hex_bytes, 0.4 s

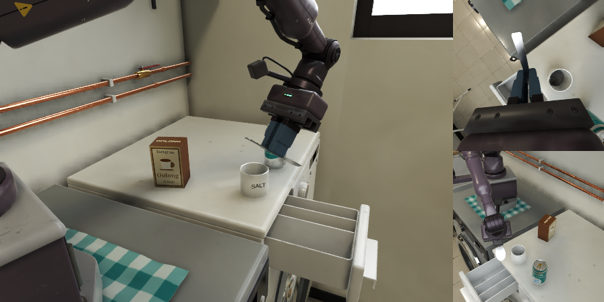R 78 207 489, -46 82 -35, -61 0 79, 7. Camera 338, -1 40 92, 100 3 0

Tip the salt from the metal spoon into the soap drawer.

82B89B77CB288833D6FFE
